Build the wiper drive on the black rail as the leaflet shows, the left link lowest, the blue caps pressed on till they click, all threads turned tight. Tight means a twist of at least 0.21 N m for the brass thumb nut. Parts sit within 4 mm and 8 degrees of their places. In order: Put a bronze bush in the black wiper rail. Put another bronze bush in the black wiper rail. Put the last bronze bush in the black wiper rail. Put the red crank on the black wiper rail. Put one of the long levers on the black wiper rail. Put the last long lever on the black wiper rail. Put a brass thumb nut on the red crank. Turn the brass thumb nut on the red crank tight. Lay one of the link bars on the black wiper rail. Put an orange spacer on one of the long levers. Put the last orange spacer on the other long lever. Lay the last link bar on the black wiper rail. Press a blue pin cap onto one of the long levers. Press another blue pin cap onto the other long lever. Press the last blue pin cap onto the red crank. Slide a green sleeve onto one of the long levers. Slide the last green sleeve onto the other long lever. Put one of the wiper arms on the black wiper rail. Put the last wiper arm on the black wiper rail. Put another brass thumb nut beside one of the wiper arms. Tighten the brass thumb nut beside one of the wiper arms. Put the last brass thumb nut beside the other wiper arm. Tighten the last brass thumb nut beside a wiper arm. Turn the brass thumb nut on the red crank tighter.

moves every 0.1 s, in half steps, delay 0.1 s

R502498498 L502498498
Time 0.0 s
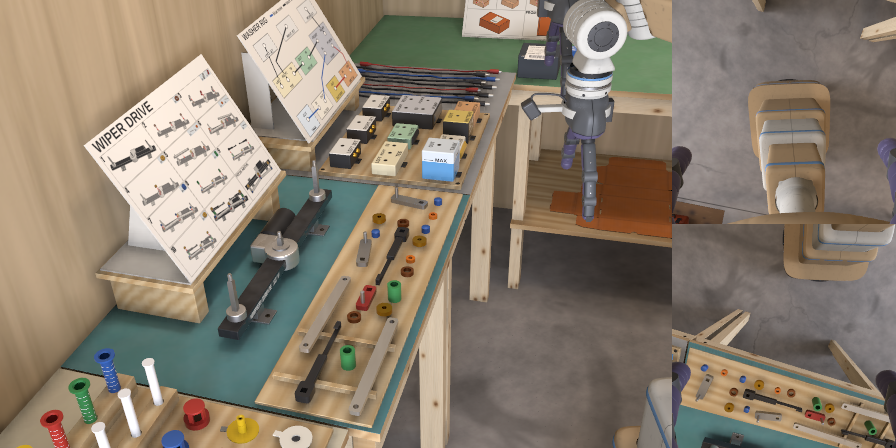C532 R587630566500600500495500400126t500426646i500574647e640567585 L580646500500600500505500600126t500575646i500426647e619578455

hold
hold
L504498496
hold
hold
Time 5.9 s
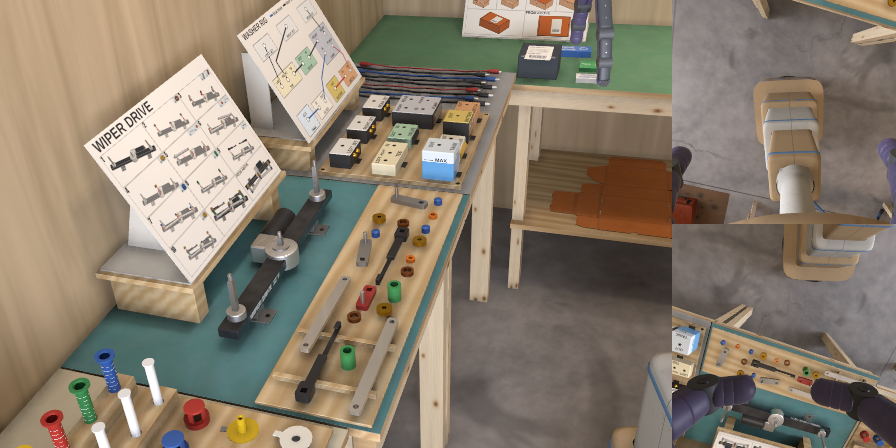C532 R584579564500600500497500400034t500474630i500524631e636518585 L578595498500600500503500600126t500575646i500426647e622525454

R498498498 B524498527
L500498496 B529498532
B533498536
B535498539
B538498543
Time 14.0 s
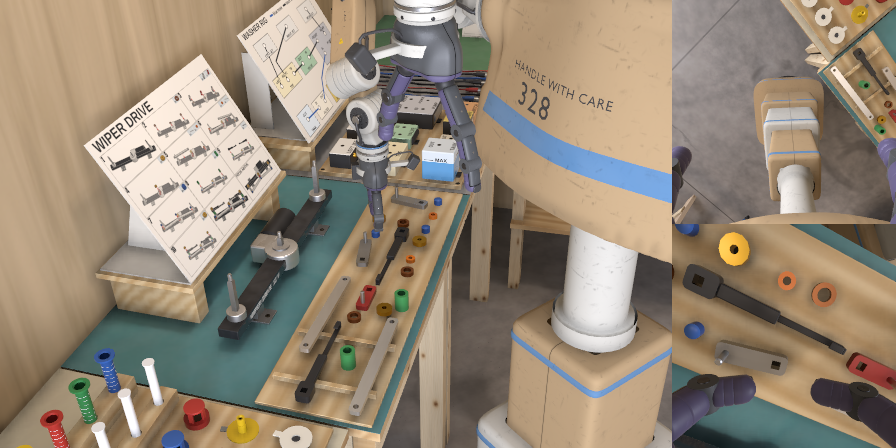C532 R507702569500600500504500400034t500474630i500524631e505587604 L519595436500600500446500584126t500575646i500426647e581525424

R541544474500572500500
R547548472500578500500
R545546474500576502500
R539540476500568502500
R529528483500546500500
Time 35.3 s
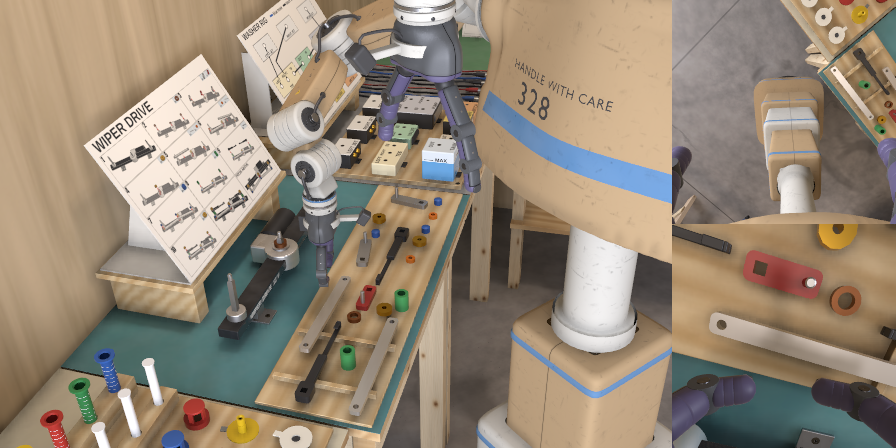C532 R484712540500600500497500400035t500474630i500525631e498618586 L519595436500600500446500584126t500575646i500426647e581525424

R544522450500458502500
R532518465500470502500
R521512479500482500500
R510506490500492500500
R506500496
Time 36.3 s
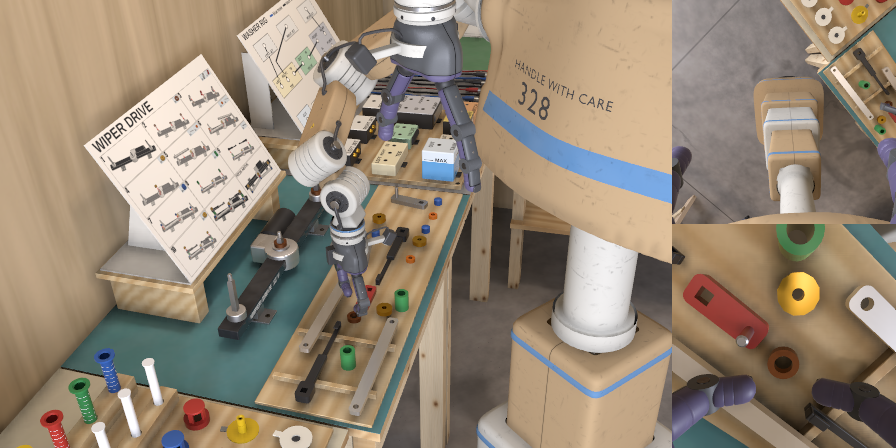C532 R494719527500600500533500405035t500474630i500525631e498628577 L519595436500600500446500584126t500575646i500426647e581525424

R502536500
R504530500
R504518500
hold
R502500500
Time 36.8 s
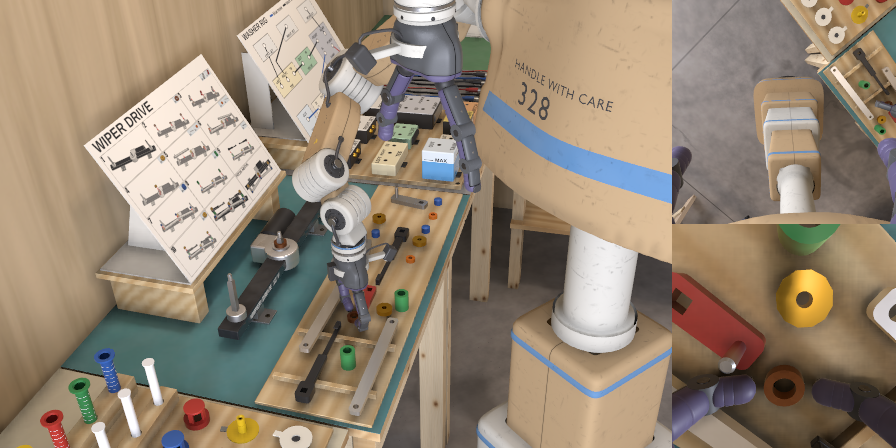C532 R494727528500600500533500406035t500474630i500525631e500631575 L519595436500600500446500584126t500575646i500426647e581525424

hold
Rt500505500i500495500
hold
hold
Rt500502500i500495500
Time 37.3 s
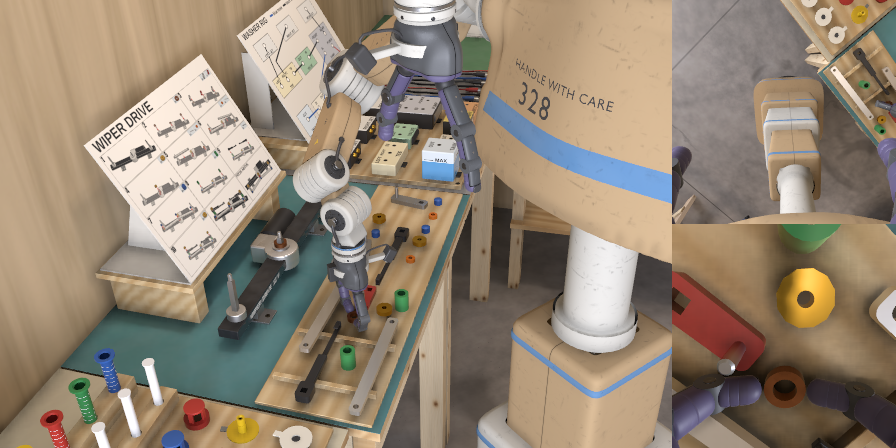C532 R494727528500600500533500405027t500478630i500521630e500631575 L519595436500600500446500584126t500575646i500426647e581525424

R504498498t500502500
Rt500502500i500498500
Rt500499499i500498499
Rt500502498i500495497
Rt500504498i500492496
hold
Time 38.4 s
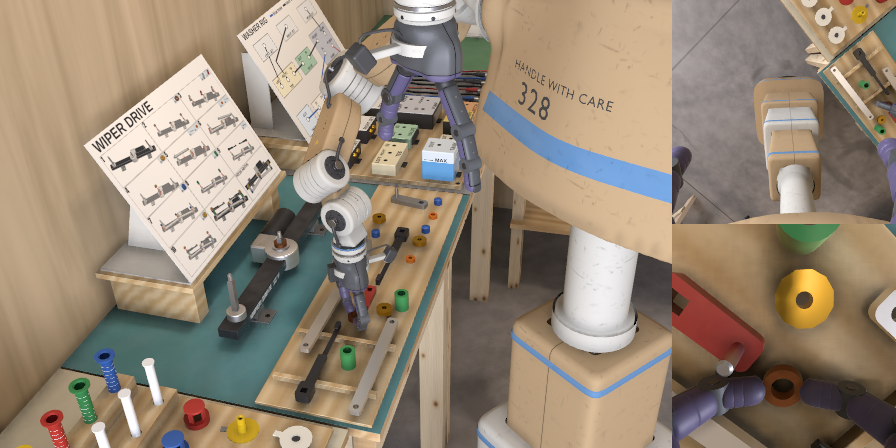C532 R494727527500600500533500405021t500480629i500517630e500631575 L519595436500600500446500584126t500575646i500426647e581525424

R500474500t500505498i500491497
R488456497i500491496
R472440495t500506497
R446430492i500491496
R424426489e449446480
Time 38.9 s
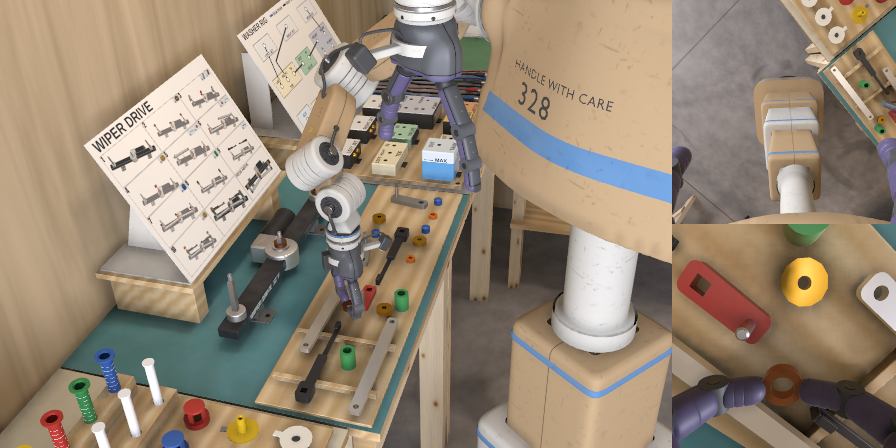C532 R491719527500600500533500406020t500480630i500517630e497628576 L519595436500600500446500584126t500575646i500426647e581525424

R412426488e439430473
R404424488e441424469
R408426488500498500500e449426468
R410424488500498500500e455426464
R410424488e462430458
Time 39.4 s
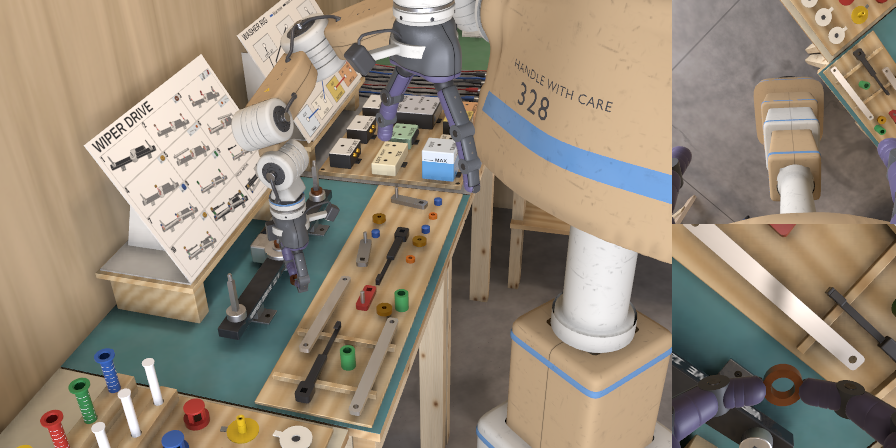C532 R468700524500600500533500406020t500481629i500517630e484611571 L519595436500600500446500584126t500575646i500426647e581525424

R413428486e468434453
R424452489e474456447
R434476491e484476451
R456496494
R474504497
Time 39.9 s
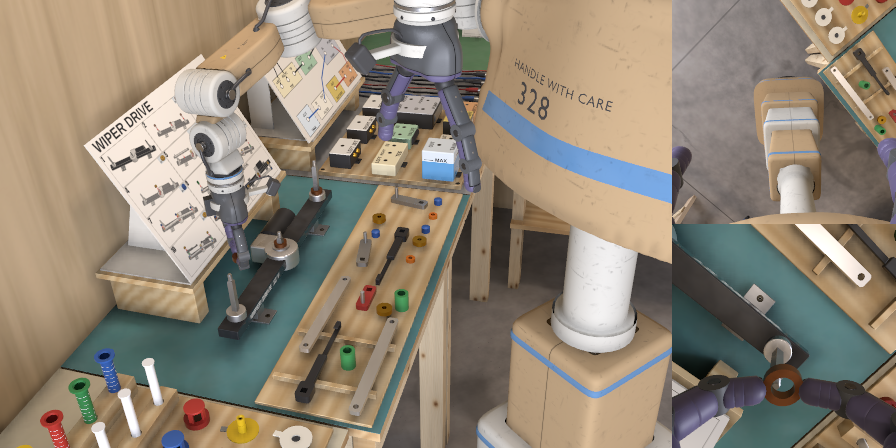C532 R446687522501600499534499406020t500481629i500517630e477596560 L519595436500600500446500584126t500575646i500426647e581524424

R492504500
hold
hold
hold
hold
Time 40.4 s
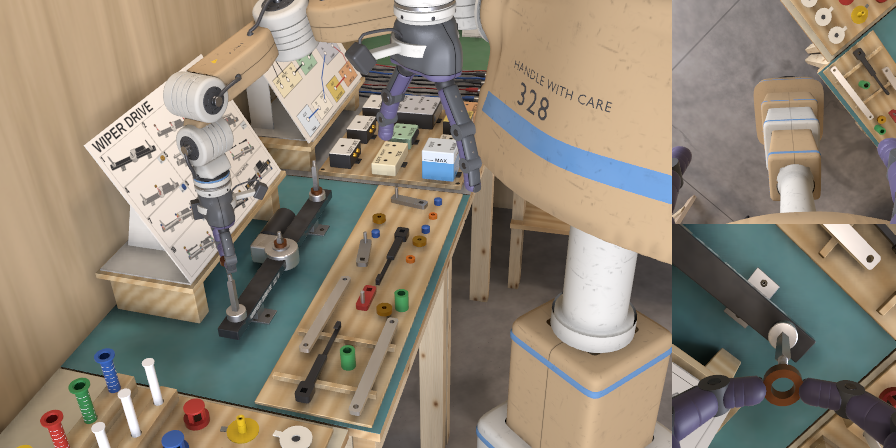C532 R442688522500600500534500406020t500481629i500517630e476597557 L519595436500600500446500584126t500575646i500426647e581525424

hold
R506498498
hold
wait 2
R502504500498500500500
R502516500496500500500
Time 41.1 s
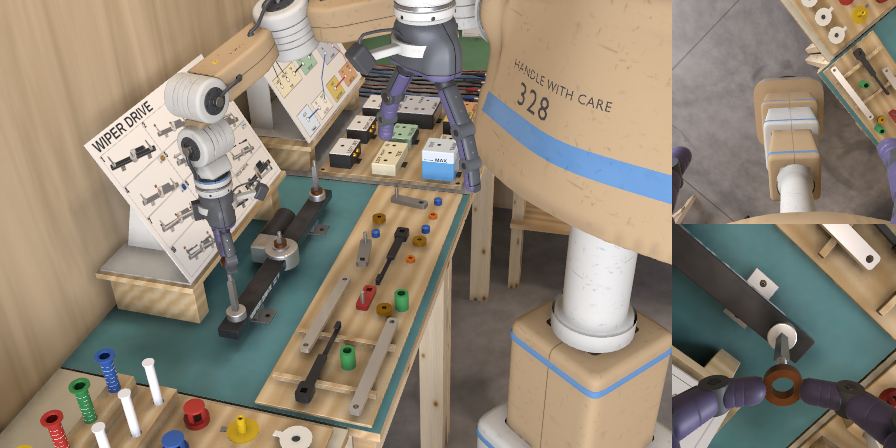C532 R442688521500600500534500406020t500481629i500517630e476597557 L519595436500600500446500584126t500575646i500426647e581525424

R502524500496498498500
R502528500496498498500t500505498i500490495
R504532500496500500500
R504536498
R504544498
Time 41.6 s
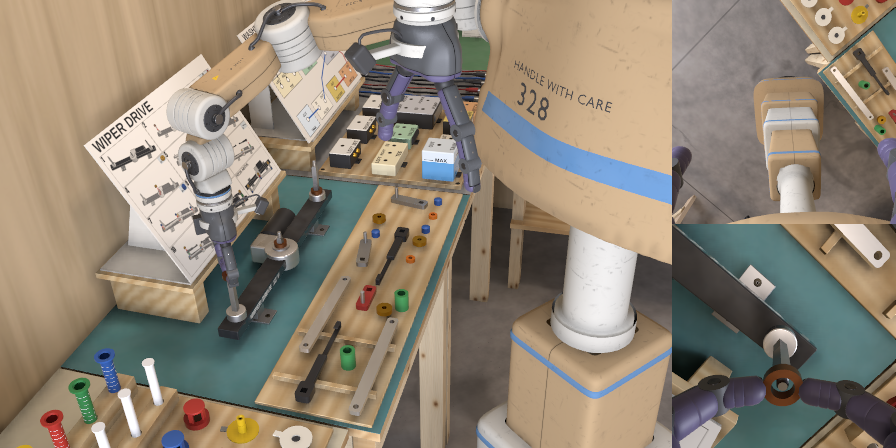C532 R442696522502600496534496406020t500480629i500517630e477601556 L519595436500600500446500584126t500575646i500426647e581525424

R504552500
R504554500
R504554500
R504540500
R504524500
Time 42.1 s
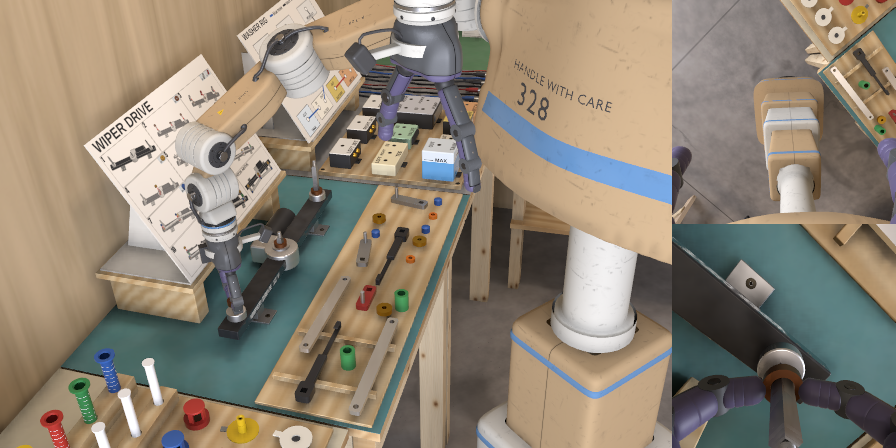C532 R442711521502600496534496406020t500480629i500517630e478609549 L519595436500600500446500584126t500575646i500426647e581525424

R504510500
hold
hold
hold
Rt500503499i500495497
Rt500500501i500499500
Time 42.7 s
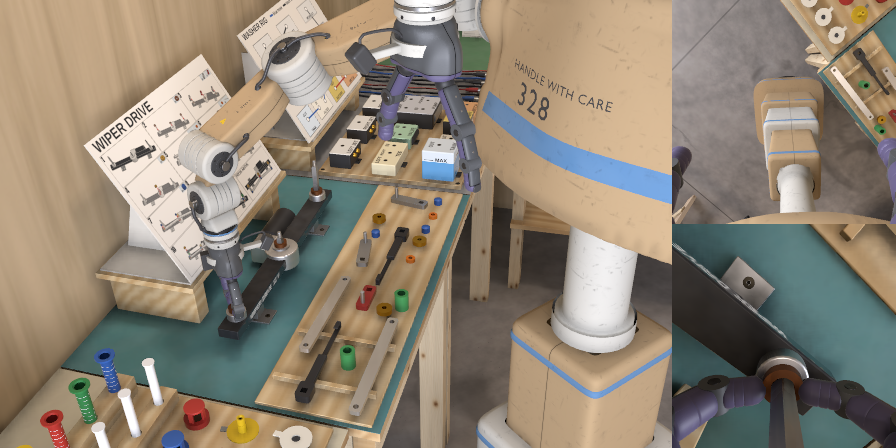C532 R441714521501600496534496406020t500480629i500517630e479612547 L519595436500600500446500584126t500575646i500426647e581525424

Rt500498500i500502500
Rt500495500i500504500
Rt500494500i500506500
Rt500494501i500506500
Ri500504500
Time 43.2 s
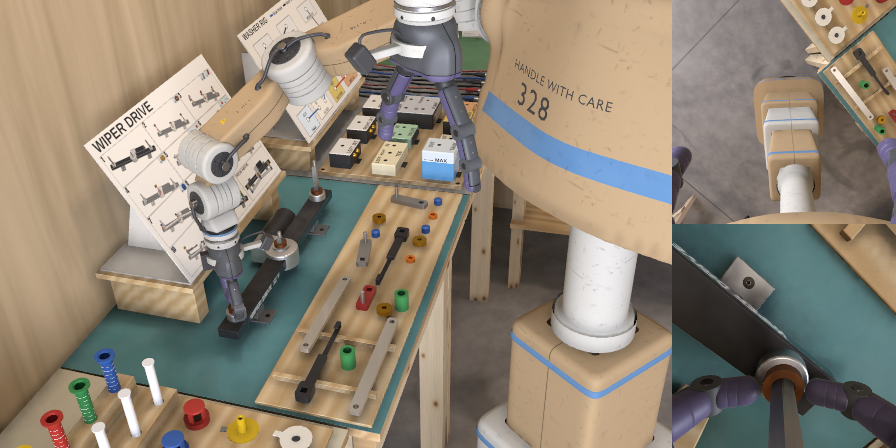C532 R441714521501600496534496406030t500475629i500522631e479612547 L519595436500600500446500584126t500575646i500426647e581525424

Rt500500501i500501500
Rt500502500
hold
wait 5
R506482500
R506466500
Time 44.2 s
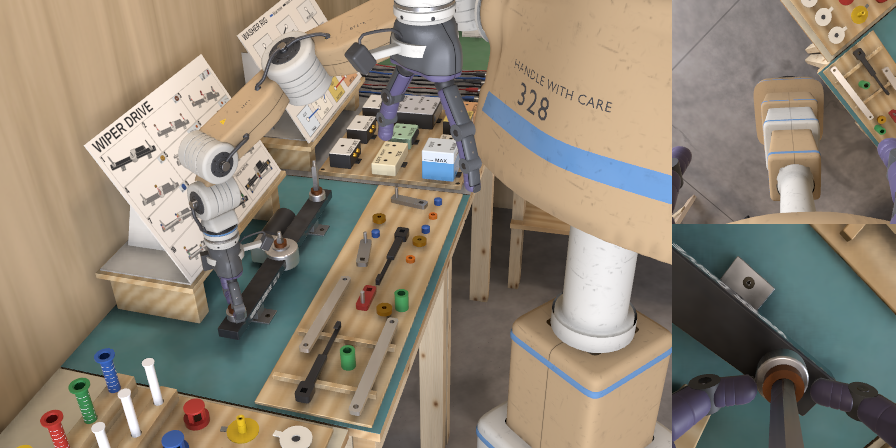C532 R442714521501600496534496406033t500475630i500524631e479612547 L519595436500600500446500584126t500575646i500426647e581525424

R504442500
R504420500
R510412502500498500500
R518420505502494500500
R538454510502486500500
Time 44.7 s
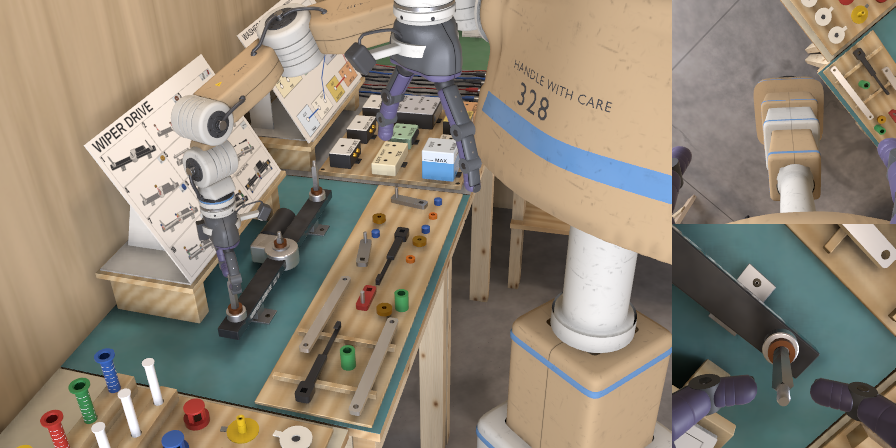C532 R442697522500600496535496406033t500475630i500524631e477603556 L519595436500600500446500584126t500575646i500426647e581525424

R561492519502476498500
R583520526500466500500
R595534530500458500500e518506551
R603538534502456500500
R605538534502456500500
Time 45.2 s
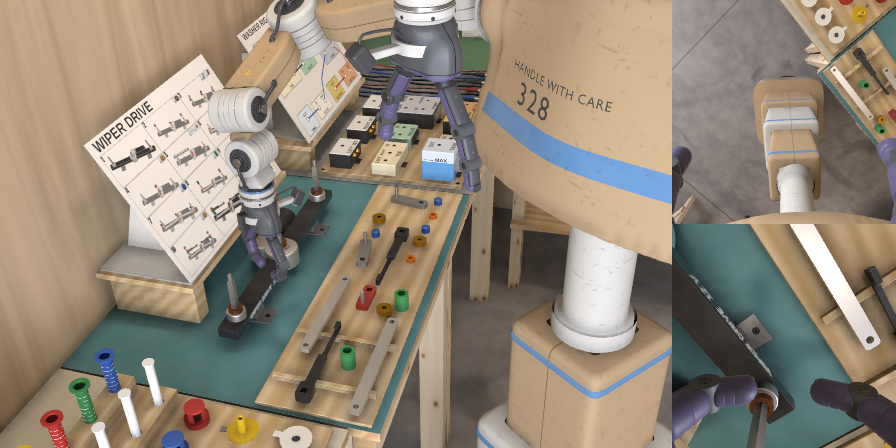C532 R461699528500600498560498420033t500475630i500524631e481601570 L519595436500600500446500584126t500575646i500426647e581525424

R603536532500456500500
R599536530500456500500
R601538532502456500500
R601538532502458500500
R587536528500464500500
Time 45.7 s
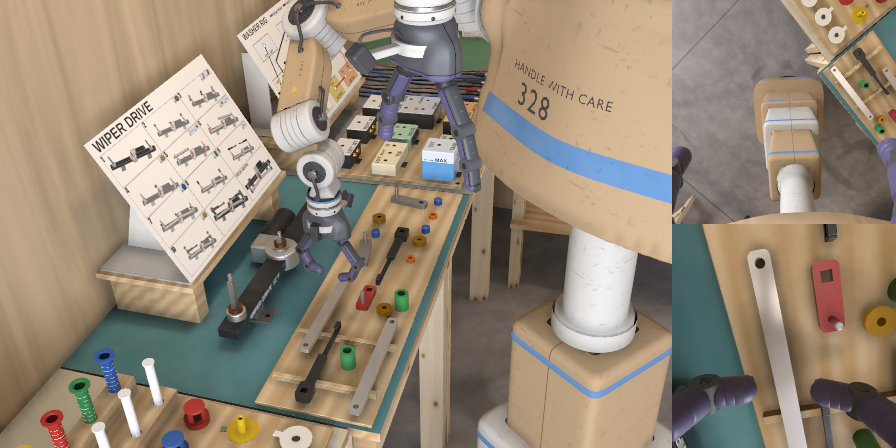C532 R487709536500600500587500450033t500475630i500524631e486605579 L519595436500600500446500584126t500575646i500426647e581525424

R571532523500470500500
R545526514500480500500
R522520505500490500500
R508510500
R504500500
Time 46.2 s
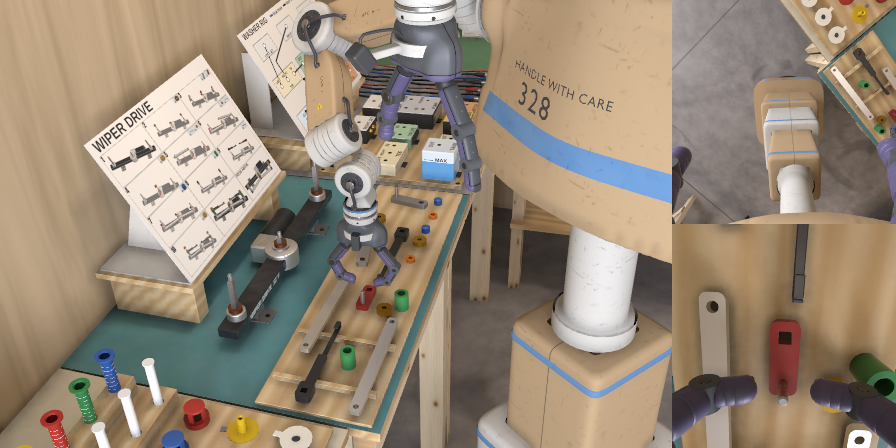C532 R500717541500600500595500468033t500475630i500524631e490610581 L519595436500600500446500584126t500575646i500426647e581525424

hold
hold
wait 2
R500498498
hold
hold
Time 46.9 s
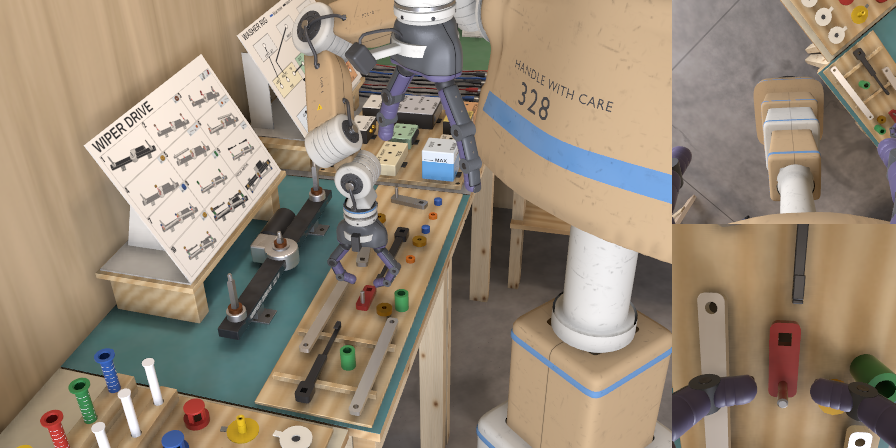C532 R500717540500600500595500468033t500475630i500524631e490611581 L519595436500600500446500584126t500575646i500426647e581525424

hold
R504502504t500501499i500498499
R506508510t500503499i500494498
R509518516t500501500i500498500
R509526520t500502499i500496499
R507530514t500500501i500502501
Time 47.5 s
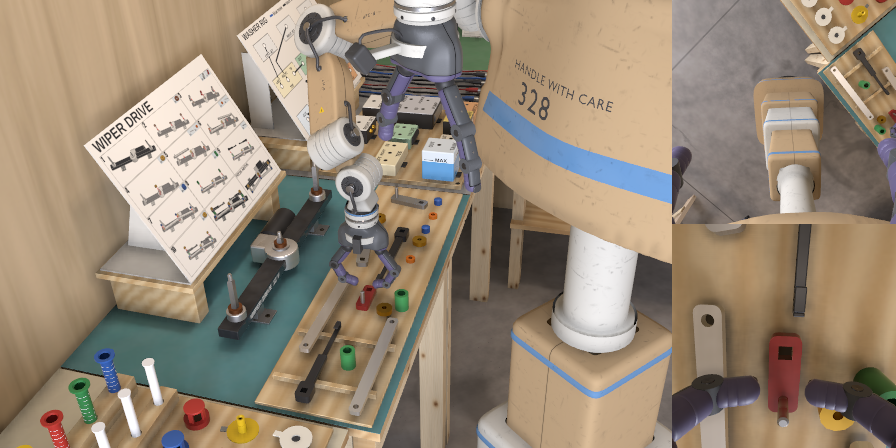C532 R501721543500600500595500468028t500477630i500521630e491611582 L519595436500600500446500584126t500575646i500426647e581525424

R506528504
R504520500
R504512500
hold
R502504500t500506500i500495500
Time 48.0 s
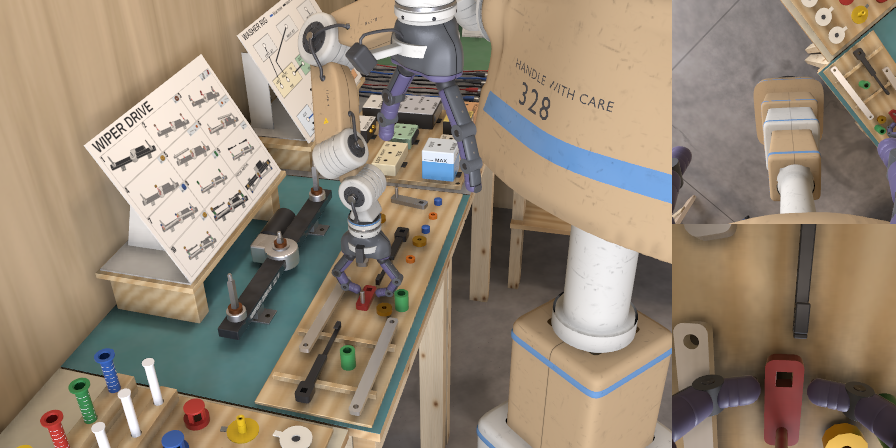C532 R501726544499600500595501468029t500477630i500522630e492615582 L519595436500600500446500584126t500575646i500426647e581525424

hold
hold
Rt500498500i500499500
Rt500499499i500497498
Rt500502498i500493497
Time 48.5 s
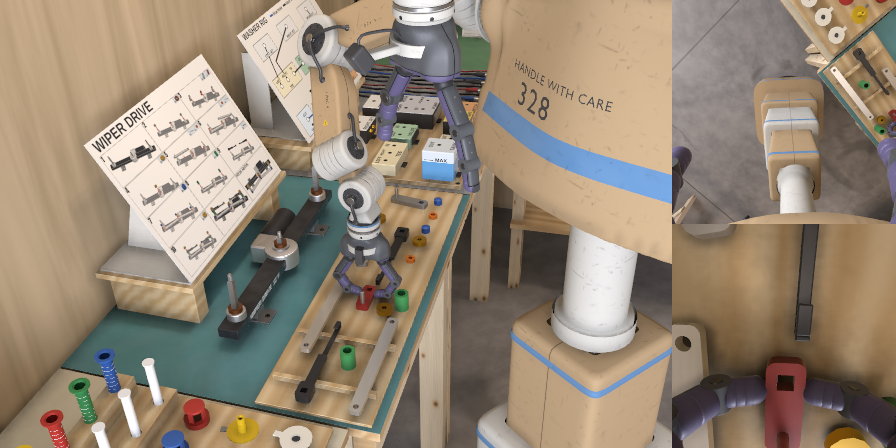C532 R501727544500600500595500468022t500481630i500519631e492615581 L519595436500600500446500584126t500575646i500426647e581525424

Rt500504498i500492497
Ri500494497
R506496502t500506498i500493497
R512496507e498496500
R512496509t500503499i500497499
Rt500499500i500499500
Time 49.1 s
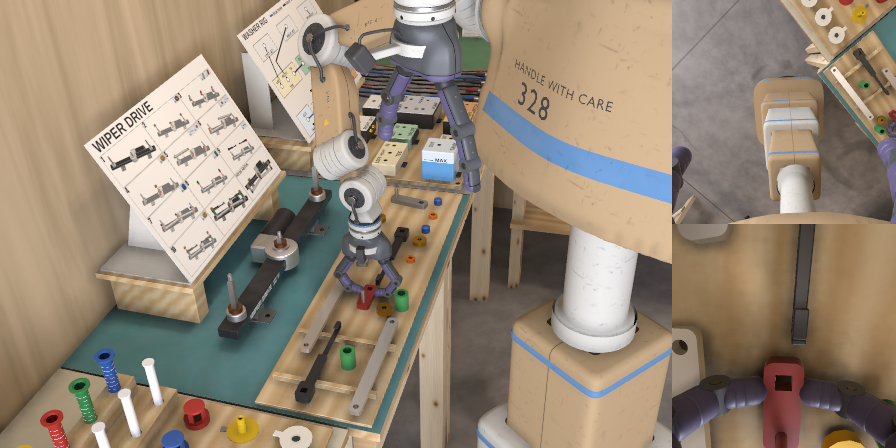C532 R502727545500600500595500468019t500481629i500517630e492615581 L519595436500600500446500584126t500575646i500426647e581525424

Rt500497500i500502500
R504498498t500495500i500504499
hold
Ri500504500
R502496500
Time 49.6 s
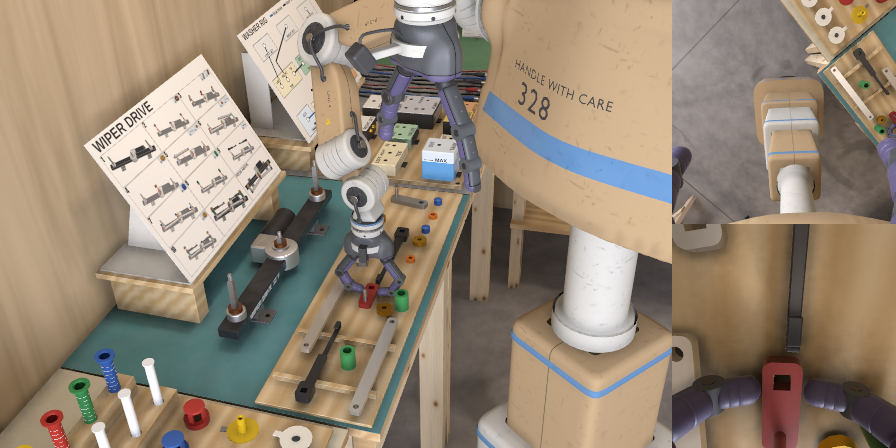C532 R503727545500600500595500468027t500477629i500521630e492614582 L519595436500600500446500584126t500575646i500426647e581525424

Ri500502501
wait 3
R500498500t500506500i500495500
hold
Ri500495500
Ri500495500
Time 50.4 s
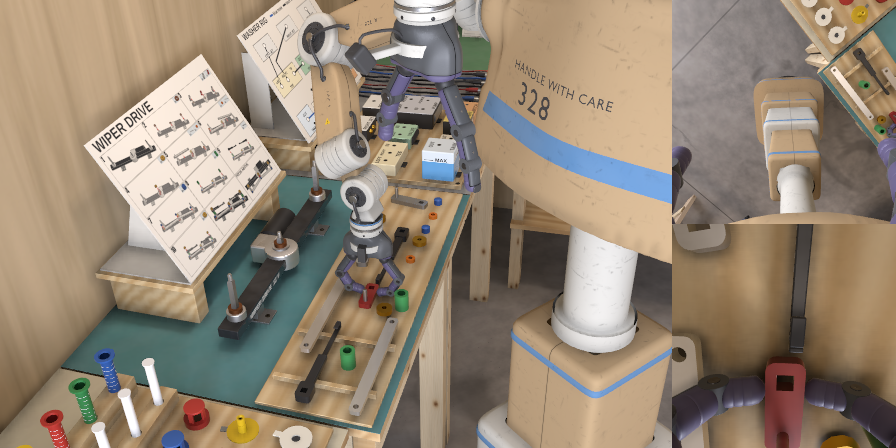C532 R502727546500600500595500468023t500481630i500520630e492614582 L519595436500600500446500584126t500575646i500426647e581525424

Rt500500499i500494498
Rt500508495i500483491
Rt500516490i500475482
Rt500518489i500474481
Rt500520489i500472481
hold
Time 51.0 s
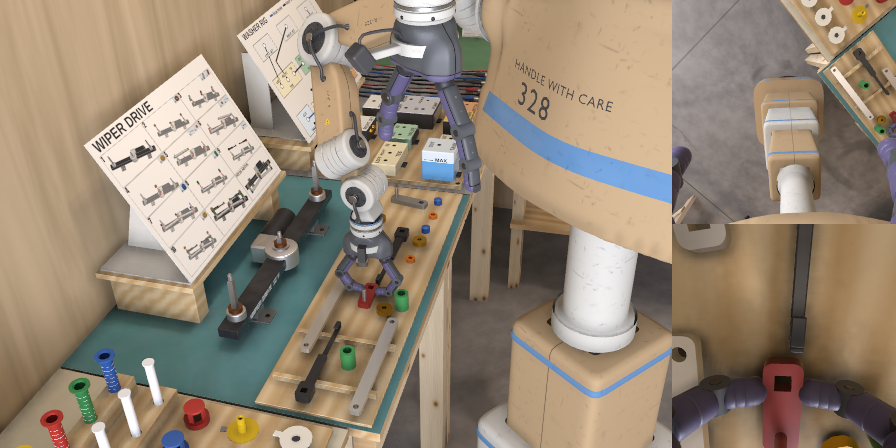C532 R502727546500600500595500468019t500482629i500516630e492614582 L519595436500600500446500584126t500575646i500426647e581525424

Ri500472480
Ri500471479
hold
R504494500
R504486500
R500474500500498502500
R494458504500492500500
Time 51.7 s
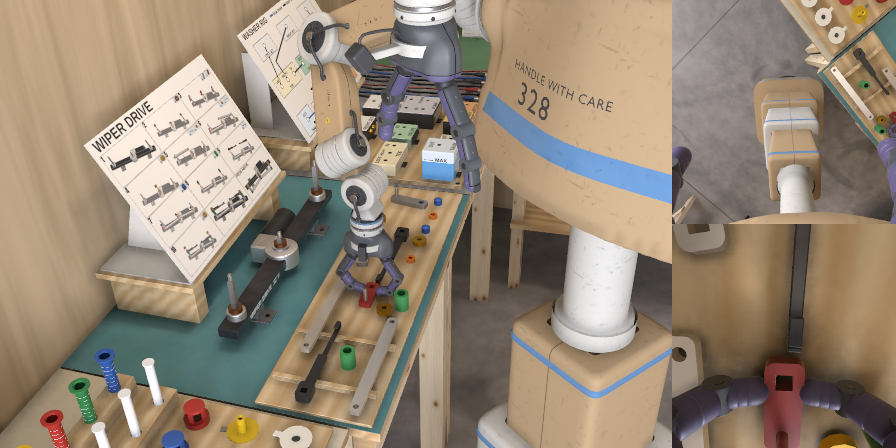C532 R502726546500600500595500468018t500482629i500517630e492614582 L519595436500600500446500584126t500575646i500426647e581525424

R488446509500482500500
R469446519500464500500
R453456530500446500500
R442460536500434500500
R438460537502430500500
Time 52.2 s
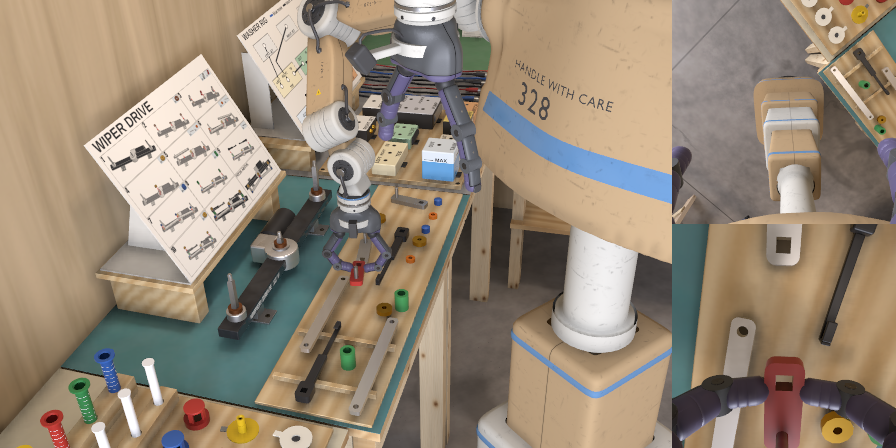C532 R496715550500600499600500493018t500482629i500517630e493604589 L519595436500600500446500584126t500575646i500426647e581525424

R436460537502430500500
R436460539500430500500
R438458539500430500500
R436458539500428500500
R436460539500428500500
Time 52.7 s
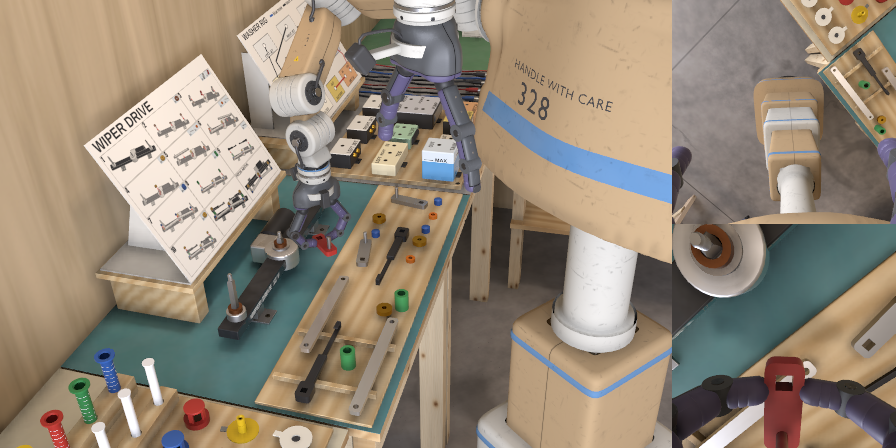C532 R478705560501600500584500554018t500482629i500517630e496596595 L519595436500600500446500584126t500575646i500426647e581525424

R440466535500432502500
R449482532502440502500
R457500526502448500500
R471508517500464500500
R484506511500478502500
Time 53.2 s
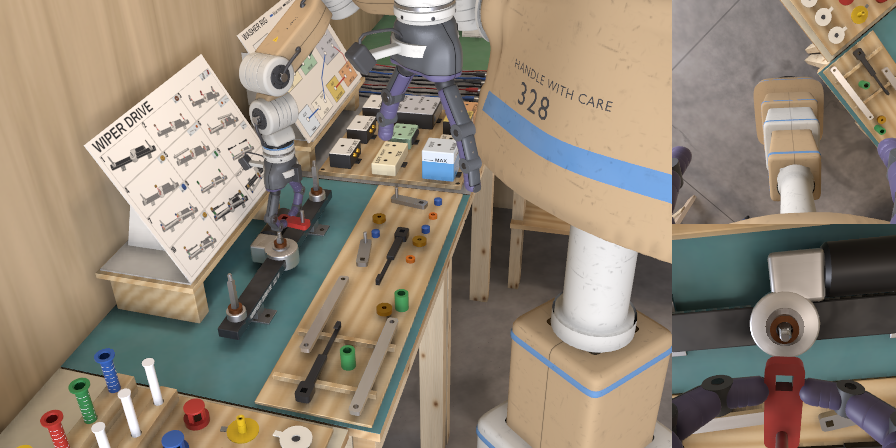C532 R463700570501600500541500591018t500482629i500517630e495593595 L519595436500600500446500584126t500575646i500426647e581525424

R494502506500490502500
hold
hold
hold
R504504498500500498500
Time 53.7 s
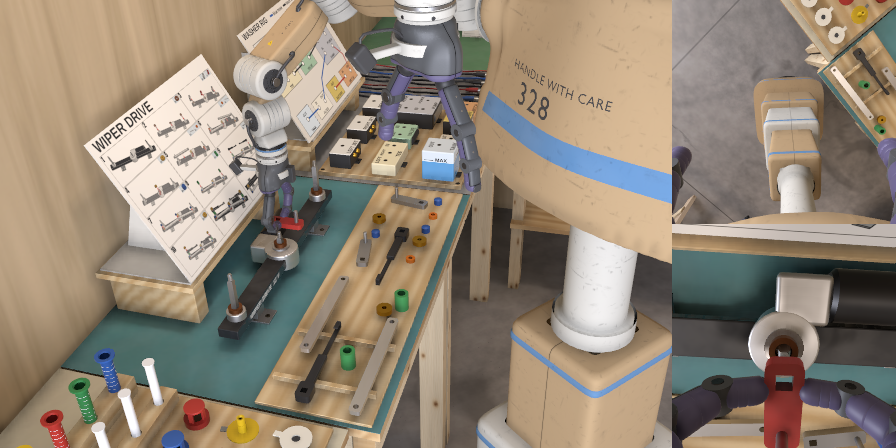C532 R460701571500600500531500595018t500482629i500517630e494594594 L519595436500600500446500584126t500575646i500426647e581525424

R504512498
R502516498500500498500e485508481
R504516500500500498500
R502512498
R504512500
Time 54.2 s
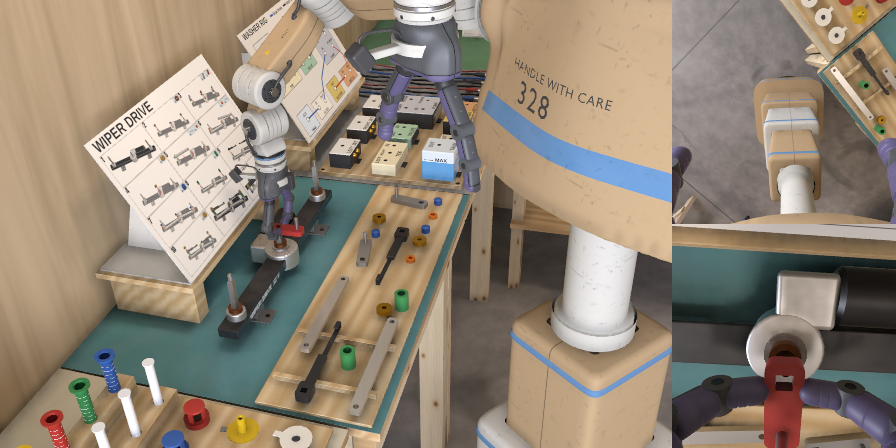C532 R460706571503600500531499595018t500482629i500517630e492596591 L519595436500600500446500584126t500575646i500426647e581524424

R504514500500500500500
R504518498
R504518498
R504514500
hold
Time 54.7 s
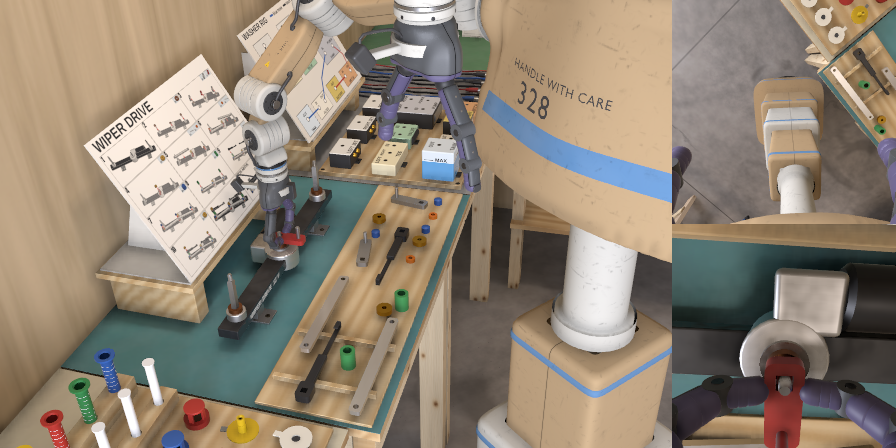C532 R460711571503600500531499595018t500483629i500517630e491599589 L519595436500600500446500584126t500575646i500426647e581524424

hold
R502498498
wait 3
Rt500514491i500476485
Rt500505497i500491496
Rt500499500i500501500
Rt500497500i500503500
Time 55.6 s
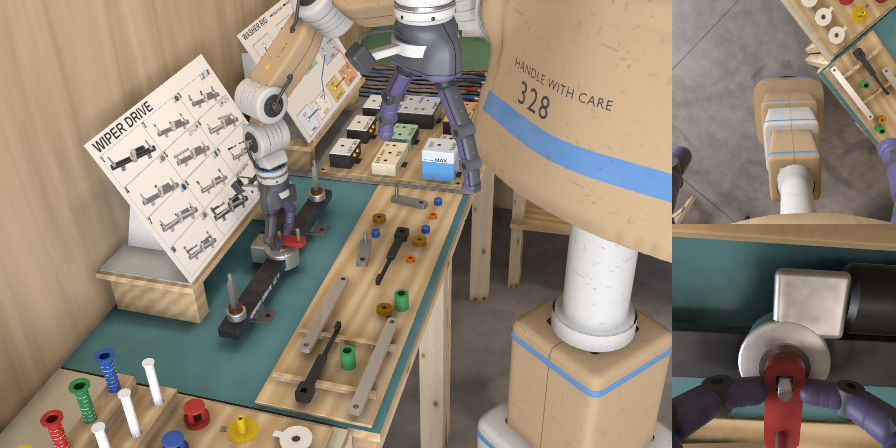C532 R460712571503600500531499595019t500482629i500517631e491599588 L519595436500600500446500584126t500575646i500426647e581524424

R504498500t500495500i500505500
Rt500494501i500505500
Rt500496501
Rt500499500i500502500
hold
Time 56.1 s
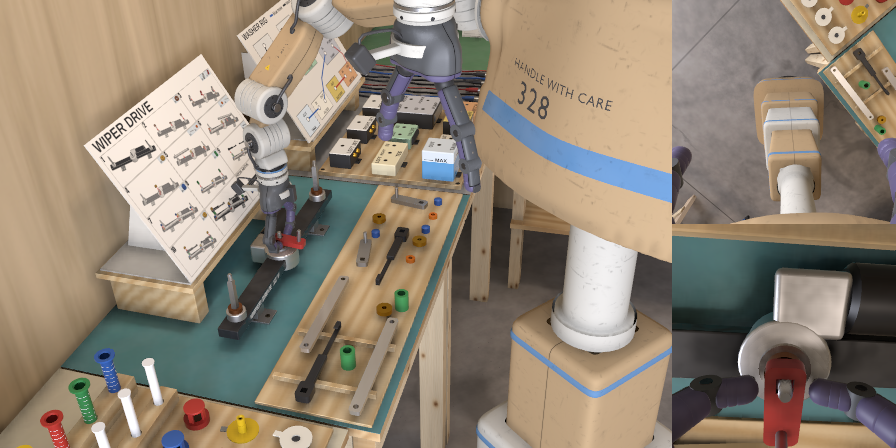C532 R461712571503600500531499595032t500476630i500524631e491599588 L519595436500600500446500584126t500575646i500426647e581524424

Ri500499500
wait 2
R502484498
R504468498500502500500
R512452501500510500500
R524444501500520500500
R544446500502542500500
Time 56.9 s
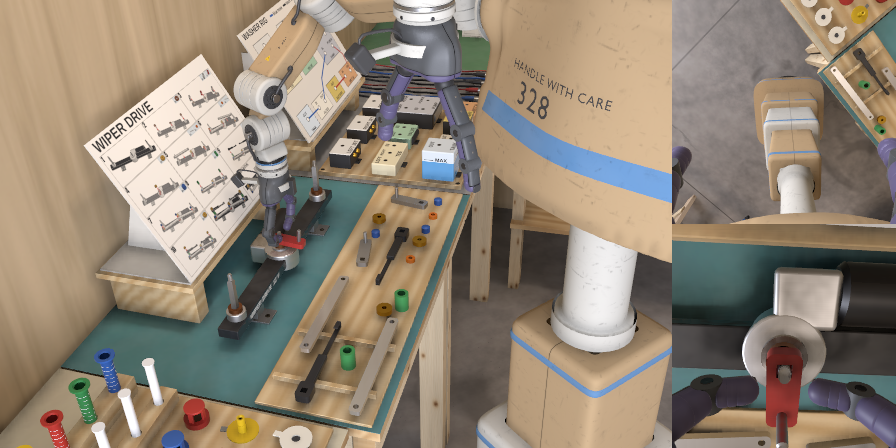C532 R461706571502600500534500594030t500476629i500523631e492596591 L519595436500600500446500584126t500575646i500426647e581524424

R562458501502562500500t500499501i500501500
R576478503502574500500
R578496501500578500500
R578514501500578500500
R574528501500576500500
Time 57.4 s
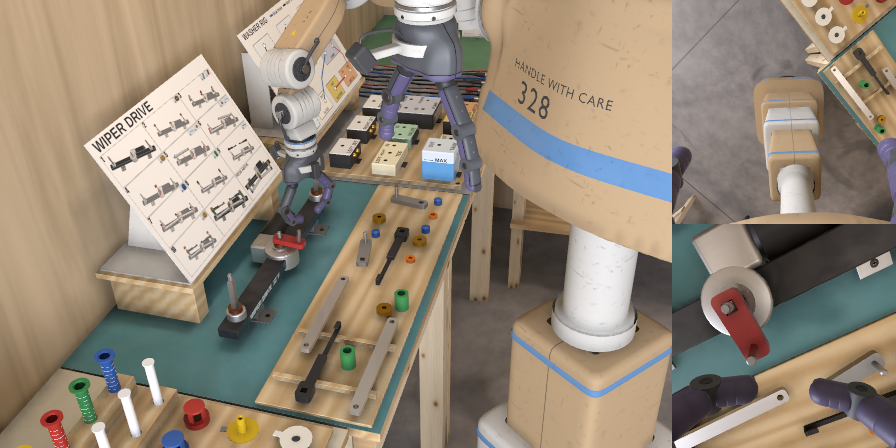C532 R477699571501600500578499563032t500476630i500524631e501590601 L519595436500600500446500584126t500575646i500426647e581524424

R570546503500572502500
R566558503500566502500
R558558502500558500500
R550552500500550500500
R536536500500534502500
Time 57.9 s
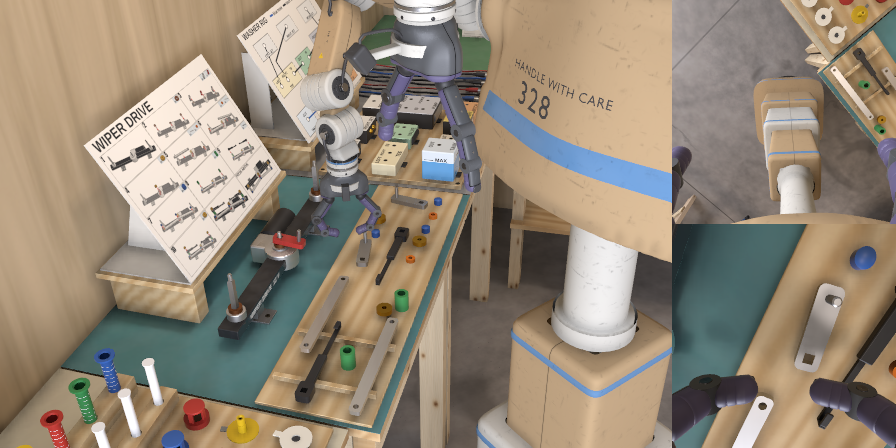C532 R494711572501600500600499504032t500475630i500524631e502594601 L519595436500600500446500584126t500575646i500426647e581525424

R524520501500520502500
R512506501500510502500
R506500498
hold
hold
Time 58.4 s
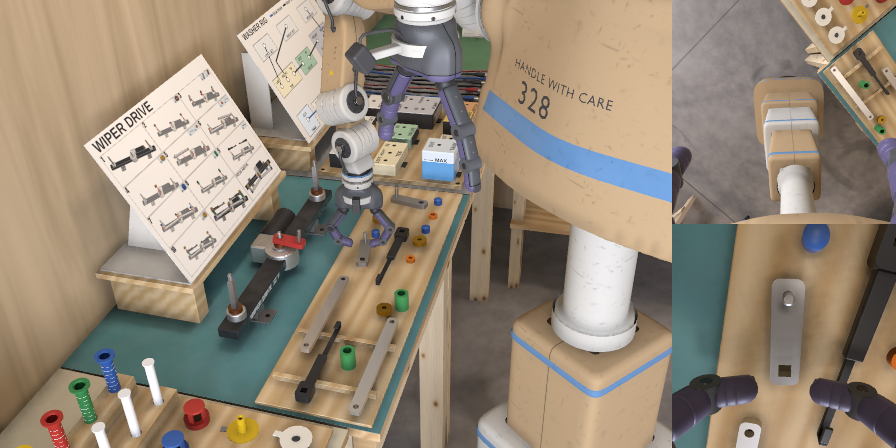C532 R499717572500600500599500485032t500475630i500524631e501598599 L519595436500600500446500584126t500575646i500426647e581525424

R502506500
R500518500
R500532500e483526477
R502538498e481530473
R500530498
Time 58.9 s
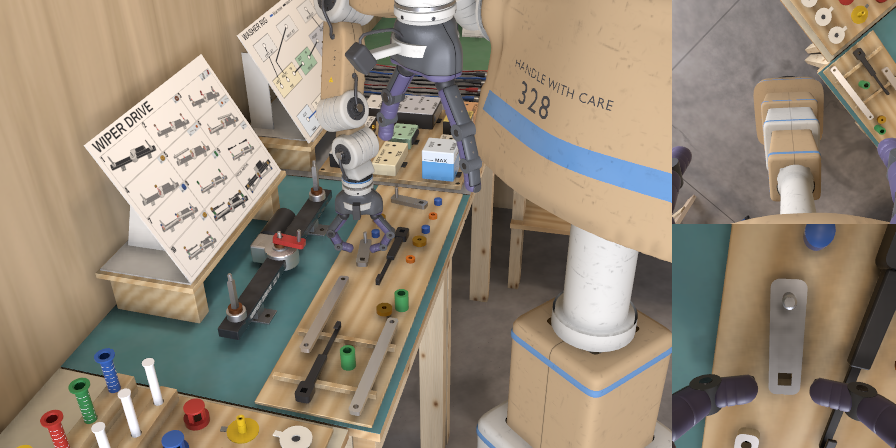C532 R499722572500600500599500486032t500475630i500524631e499601597 L519595436500600500446500584126t500575646i500426647e581525424

R502516500500500500500
R502506500
hold
hold
Rt500506500i500495500
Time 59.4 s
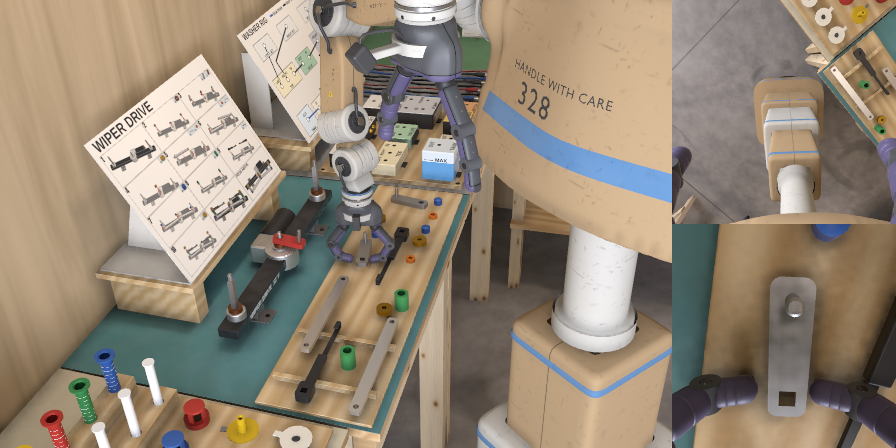C532 R499727572500600500599500486032t500475630i500524631e497604594 L519595436500600500446500584126t500575646i500426647e581525424

hold
Ri500495500
Rt500502500i500495500
Rt500502500i500500499
Rt500504497i500489495
Rt500511492i500479487
Rt500517488i500471480
